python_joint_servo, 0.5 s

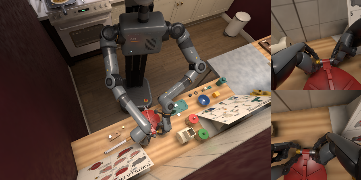R joints 58 12 -36 45 59 -81 55, 655 -17 38, -55 49 -68, 71 -15 -68, 4, tips 16 33 122, 25 63 125, 6 45 64, -14 43 57. L joints 43 42 -68 95 15 -54 111, 644 55 38, 16 -43 -89, -92 -38 2, 4, tips 16 -33 123, 25 -61 125, 6 -45 64, -14 -43 57. Torso joints 725. Base. Camera 809 -174 1070, -44 10 -89, 14 99 4
right.servo_j([1.019, 0.203, -0.636, 0.786, 1.022, -1.407, 0.957])
right.gripper.move(0.004)
right.move_thumb(0.016, 0.033, 0.122)
right.move_index(0.025, 0.063, 0.125)
right.move_middle(0.006, 0.045, 0.064)
right.move_ring(-0.014, 0.043, 0.057)
left.servo_j([0.756, 0.734, -1.187, 1.658, 0.269, -0.934, 1.935])
left.gripper.move(0.004)
left.move_thumb(0.016, -0.033, 0.123)
left.move_index(0.025, -0.061, 0.125)
left.move_middle(0.006, -0.045, 0.064)
left.move_ring(-0.014, -0.043, 0.057)
torso.move(0.725)
base.move(0.000, 0.000, 0.000)

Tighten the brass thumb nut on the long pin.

right.servo_j([0.722, 0.316, -0.626, 1.283, 0.750, -1.220, 1.063])
right.gripper.move(0.007)
right.move_thumb(0.017, 0.031, 0.122)
right.move_index(0.025, 0.064, 0.125)
right.move_ring(-0.013, 0.043, 0.057)
left.servo_j([0.905, 0.667, -1.105, 1.486, 0.891, -1.092, 1.608])
left.gripper.move(0.007)
left.move_thumb(0.015, -0.030, 0.123)
left.move_index(0.025, -0.063, 0.125)
left.move_middle(0.006, -0.044, 0.064)
left.move_ring(-0.013, -0.043, 0.056)
base.move(0.000, 0.000, -0.001)
